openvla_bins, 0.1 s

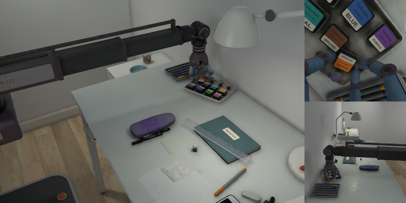R 222 -110 1470, 6 82 57, -89 -21 39, 32, tips 0 -45 147, 12 7 147, -12 7 147. Camera 784, -5 -82 -57

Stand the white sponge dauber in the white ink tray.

128 125 126 128 128 128 59 128 128 128 128 128 128 128 128 128
